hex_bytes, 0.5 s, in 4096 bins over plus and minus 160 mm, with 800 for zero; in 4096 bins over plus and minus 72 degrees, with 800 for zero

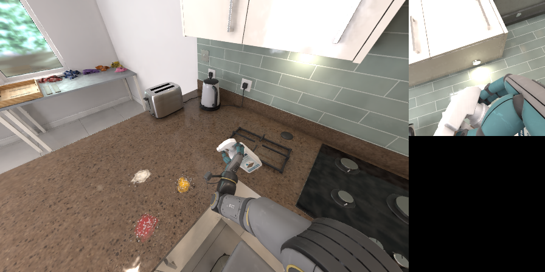R 104 419 382, -17 11 98, 80 -56 20, 39, tips 12 11 105, 16 59 105, 3 66 105. Base. Head 43 43. Camera 619, 0 68 73, 100 0 0

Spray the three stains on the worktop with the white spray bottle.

8278237FD8287FF92FA817CC6EA8818118B7851806866820800800800800800
